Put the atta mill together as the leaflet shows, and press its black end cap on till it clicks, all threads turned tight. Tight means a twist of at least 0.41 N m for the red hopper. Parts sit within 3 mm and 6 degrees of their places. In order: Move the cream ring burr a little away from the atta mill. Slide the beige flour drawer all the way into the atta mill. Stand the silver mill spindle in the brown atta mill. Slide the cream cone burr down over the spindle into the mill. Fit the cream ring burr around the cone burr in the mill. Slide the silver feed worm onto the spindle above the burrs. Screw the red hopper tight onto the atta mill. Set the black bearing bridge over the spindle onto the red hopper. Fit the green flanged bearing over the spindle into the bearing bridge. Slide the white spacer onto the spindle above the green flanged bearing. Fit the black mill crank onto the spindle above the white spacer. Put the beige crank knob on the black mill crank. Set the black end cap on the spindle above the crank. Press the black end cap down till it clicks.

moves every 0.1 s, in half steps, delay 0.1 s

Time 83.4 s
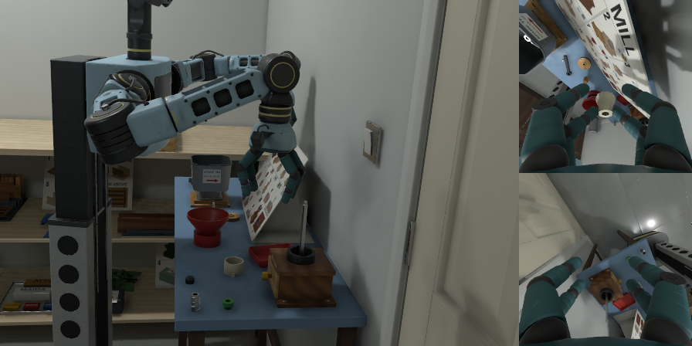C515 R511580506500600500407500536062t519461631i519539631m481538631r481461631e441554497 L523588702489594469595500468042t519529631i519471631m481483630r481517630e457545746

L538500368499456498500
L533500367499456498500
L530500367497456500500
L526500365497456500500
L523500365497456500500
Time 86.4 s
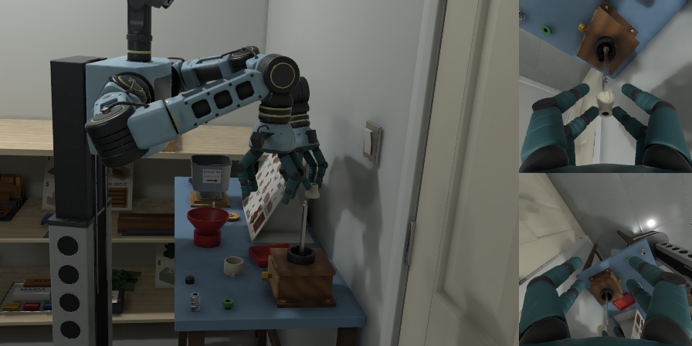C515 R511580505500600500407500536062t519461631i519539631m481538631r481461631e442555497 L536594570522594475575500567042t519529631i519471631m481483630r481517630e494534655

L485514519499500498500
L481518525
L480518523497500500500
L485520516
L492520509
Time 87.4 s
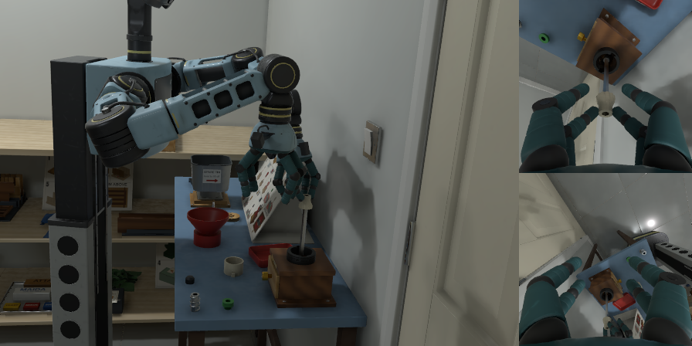C515 R512580506500600500407500536062t519461631i519539631m481538631r481461631e442555497 L533604574523594474575501567042t519529631i519471631m481483630r481517630e497536660

L498556504
L497578502
L498592501
L497594502
L497586502
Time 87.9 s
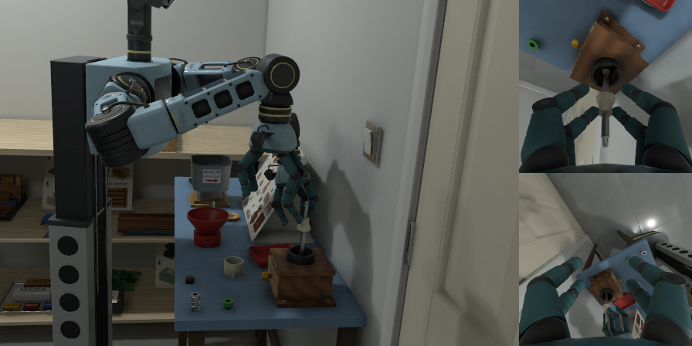C515 R512580506500600500407500536062t519461631i519539631m481538631r481461631e442555497 L533621574522594474575501567042t519529631i519471631m481483630r481517630e497545658

L498568504
L497548502
L497532502
L497524502
L498520504
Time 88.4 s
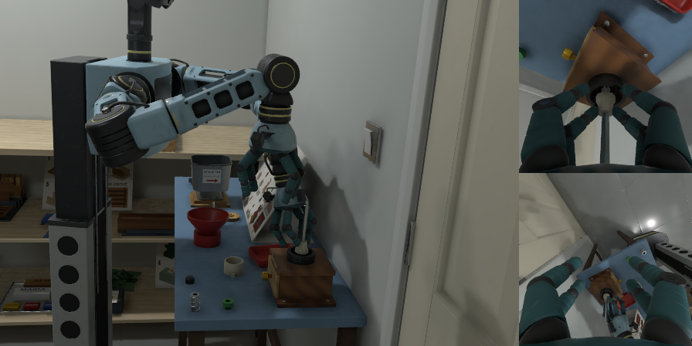C515 R511580506500600500407500536062t519461631i519539631m481538631r481461631e442555497 L533632574523594474575501566042t519529631i519471631m481483630r481517630e497551656

L498516504
L497514502
L497510502
L497506502
hold
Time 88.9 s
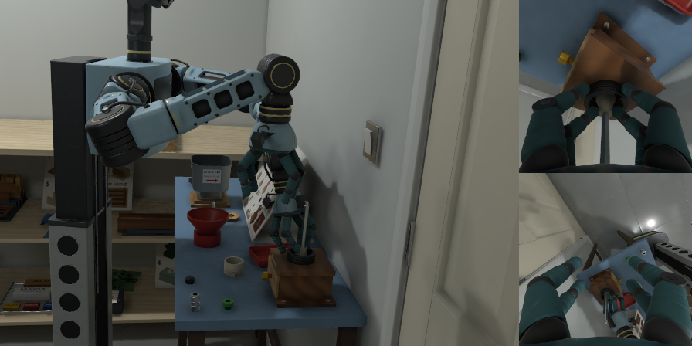C515 R512580506500600500407500536062t519461631i519539631m481538631r481461631e442555497 L533635574523594474575501567042t519529631i519471631m481483630r481517630e496553655

hold
hold
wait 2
L498498504
hold
hold
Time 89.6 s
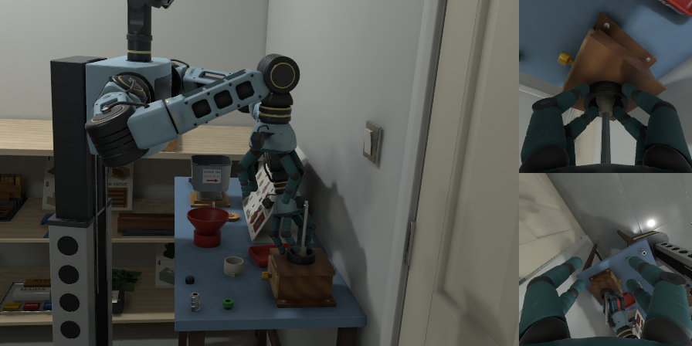C515 R511580506500600500407500536062t519461631i519539631m481538631r481461631e442555497 L533635574523594474575501566042t519529631i519471631m481483630r481517630e497553655

L498500504
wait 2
R491520527502496499500t500497500i500503500m500504500r500496500 Lm500503499r500497499
R485542554506492498500 L497494502m500501500r500501500
R479562579509490496500m500503500r500497500 L497478502t500498500i500502500m500499500
R477572593512488496500 L496458508t500497500i500503500
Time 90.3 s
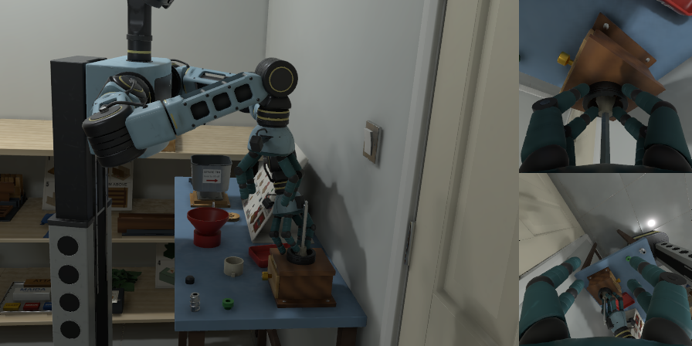C515 R510584511501600502406500534066t519458631i519541631m481541631r481459631e438555496 L533635574523594474575501566042t519529631i519471631m481483631r481518631e497552656

R475578599512488496500 L492444536503500500500r500499500
R473580603513486498500 L489440571505500504500m500501500
R474580605513486498500 L485444602506502505500m500493500r500507500
R475580607515486496500 L482448622505500506500e514434605
R476582604515486496500 L479454631508500507500m500493501
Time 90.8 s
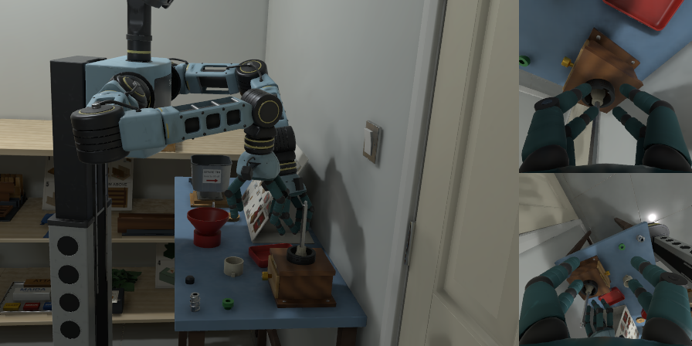C515 R505602532503599510403500524067t519458631i519542631m481542631r481458631e435555496 L531624587521595476575500566037t519526631i519473631m481479631r481521631e500540671

R475582602515486496500 L477456633508500507500
R473582603513486498500 L477458633508500507500
R475580602513486498500e527540509 L479458634508500507500m500499500
R475580602513486498500 L479460634509500508500
R476580601513486498500 L479460634509500508500r500501501
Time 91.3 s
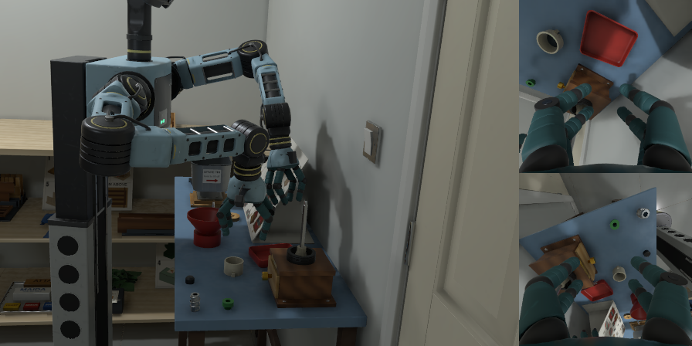C515 R500620554503598520401500514067t519458631i519542631m481542631r481458631e439563497 L526614615518596480575500566037t519526631i519473631m481474631r481525631e497529697

R475580602513486498500 L477460635509500508500
R476580601513486498500 L477460635508500507500e444482608
R475578599512488499500 L479460634508500507500
R477576595512488499500 L477460633508500507500
R480566583510490500500 L477460633509500508500
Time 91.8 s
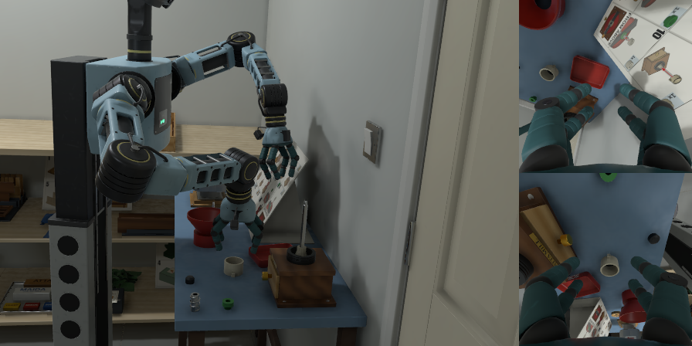C515 R495638577501596530400500503067t519458631i519542631m481542631r481458631e446578504 L522605644514598485575500566037t519526631i519474631m481474631r481526631e484526721

R484552565509492498500 L477460633509500508500
R489530538 L477460633509500508500e416538588
R493514518 L477462633509500508500
R496502505 L477460633509500506500
R497500500500498500500 L477460633509500506500
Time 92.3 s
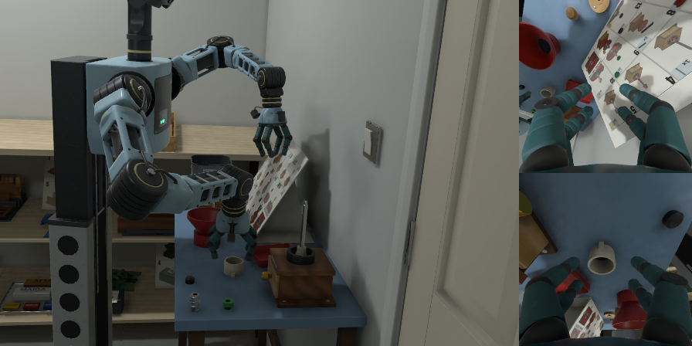C515 R493647588500594534400500499067t519458631i519542631m481542631r481458631e448584508 L517597673509599489575501567037t519526631i519474631m481474631r481526632e464534741

L477460633509500506500
R499498498500500500500 L477460633509500508500
L479460634509500508500
L477462633509500508500
L478460630510500507500
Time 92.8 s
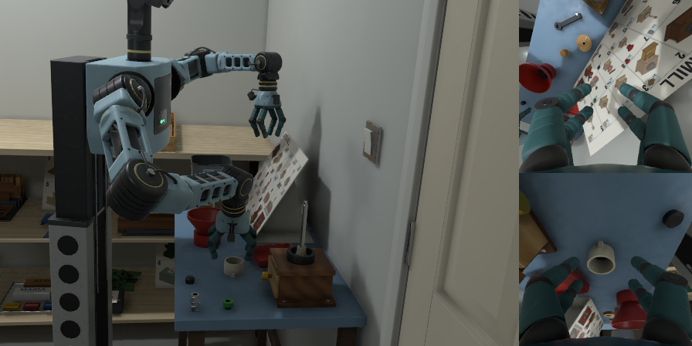C515 R493647588500594534400500498067t519458631i519542631m481542631r481458631e448584508 L513588703505600494575500566037t519526631i519474631m481474631r481526632e447546749

L479462624510500507500
L482466609
R499500498 L485474586506500505500
L488484554
L494492525
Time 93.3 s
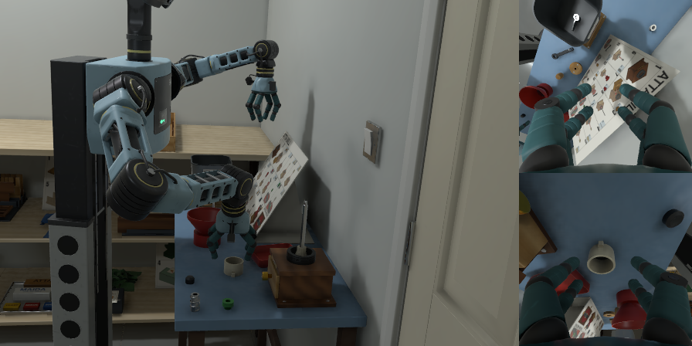C515 R493647588500594534400500498067t519458631i519542631m481542631r481458631e448584508 L509581726501600498575500566037t519526631i519474631m481474631r481526632e440552750

hold
hold
hold
hold
hold
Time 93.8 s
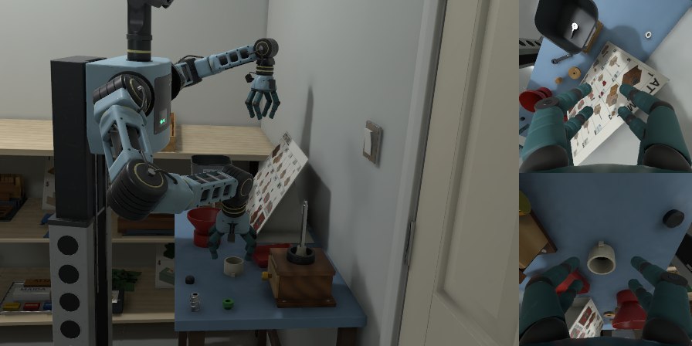C515 R493647588500594534400500498067t519458631i519542631m481542631r481458631e448584508 L509580728500600500575500566037t519526631i519474631m481474631r481526632e440552750

L498498497
L496498495
hold
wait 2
R504514499
R510528497
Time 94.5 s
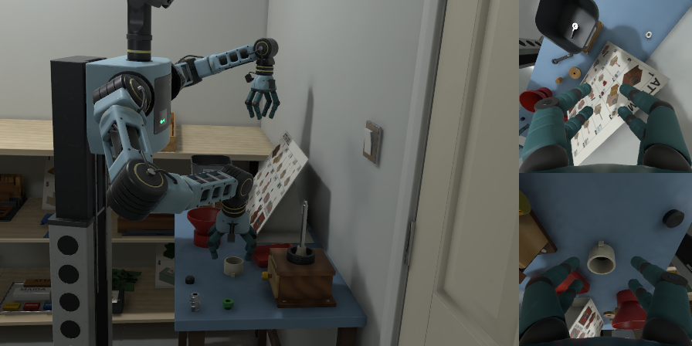C515 R493647588500594534400500498067t519458631i519542631m481542631r481458631e448584508 L509580728500600500575500566037t519526631i519474631m481474631r481526632e440552750

R509540498
R504544499
R500540500
R499530498
R499518498
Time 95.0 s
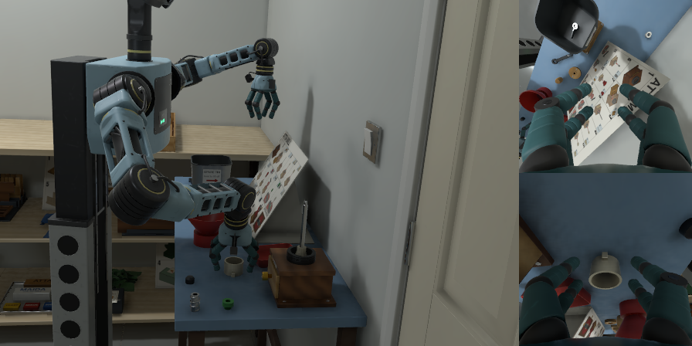C515 R494656588499594534400500498067t519458631i519542631m481542631r481458631e448588510 L509580728500600500575500566037t519526631i519474631m481474631r481526632e440552750

hold
hold
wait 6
Rm500490500r500510500
Rm500494501r500506501
Rm500490500r500510500
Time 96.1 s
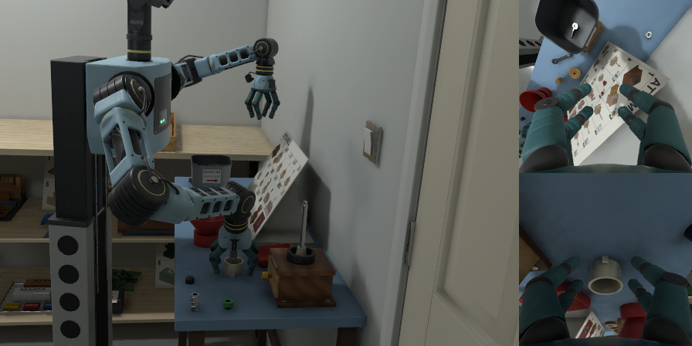C515 R495657587500594534400500498067t519458631i519542631m481538631r481462631e448588510 L509580728500600500575500566037t519526631i519474631m481474631r481526632e440552750

Rm500490499r500510499
Rm500490499r500510499
Rm500490499r500510499
hold
Rm500490498r500510498
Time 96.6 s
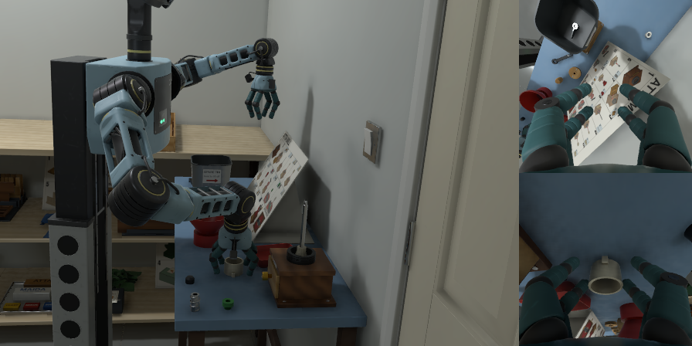C515 R495657587500594534400500498067t519458631i519542631m481531632r481469632e448588510 L509580728500600500575500566037t519526631i519474631m481474631r481526632e440552750

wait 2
R498476497
R498448497503498500500
R499416498
R497394500506496501500
R499380498506496501500
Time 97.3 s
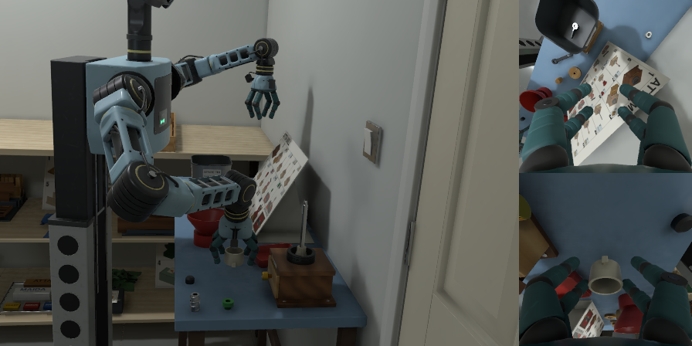C515 R495645587499594535400500497067t519458631i519542631m481531632r481469631e449583508 L509580728500600500575500566037t519526631i519474631m481474631r481526632e440552750

R499374498506496501500
R503372498506496501500
R510372493506494501500
R524376485507494502500
R537380477507494502500e528462497
